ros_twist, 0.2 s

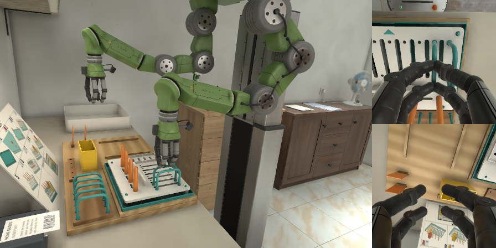R 517 -281 1053, 0 0 -100, -26 97 0, 21, tips 19 -18 147, 18 19 146, -18 18 147, -18 -19 146. L 354 126 912, 0 0 -100, 1 100 0, 0, tips 19 4 147, 18 -6 147, -18 -6 146, -18 6 146. Base. Camera 653 816 1274, -45 -85 -28, -89 45 7

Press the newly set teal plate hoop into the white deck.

right_twist: {linear: {x: 0.000, y: 0.000, z: 0.000}, angular: {x: 0.00, y: 0.00, z: 0.00}}
right_gripper: {position: 0.021}
right_thumb: {thumb_x: 0.000, thumb_y: 0.000, thumb_z: 0.000}
right_index: {index_x: 0.000, index_y: 0.000, index_z: 0.000}
right_middle: {middle_x: 0.000, middle_y: 0.000, middle_z: 0.000}
right_ring: {ring_x: 0.000, ring_y: 0.000, ring_z: 0.000}
left_twist: {linear: {x: 0.002, y: 0.001, z: 0.071}, angular: {x: 0.00, y: 0.00, z: 0.00}}
left_gripper: {position: 0.000}
left_thumb: {thumb_x: 0.000, thumb_y: 0.000, thumb_z: 0.000}
left_index: {index_x: 0.000, index_y: 0.000, index_z: 0.000}
left_middle: {middle_x: 0.000, middle_y: 0.000, middle_z: 0.000}
left_ring: {ring_x: 0.000, ring_y: 0.000, ring_z: 0.000}
cmd_vel: {linear: {x: 0.000, y: 0.000}, angular: {z: 0.00}}
